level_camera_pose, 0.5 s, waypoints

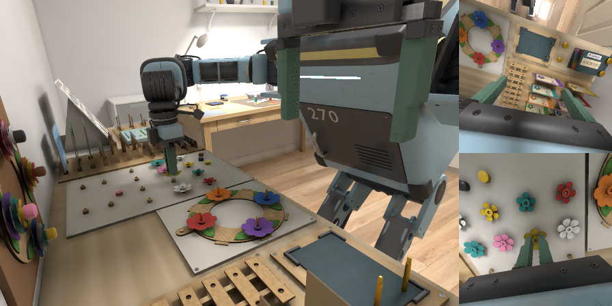R -166 260 656, 0 100 0, 49 0 -87, 13. L 97 58 258, 0 100 0, 55 0 -84, 110. Base. Camera 298, -2 33 94, 100 7 0
R459565414500600500549500413013 L524515314500600500555500416110 B500500500

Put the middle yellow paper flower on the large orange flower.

R473560402501600500549499413010 L524515315500600500555500416110
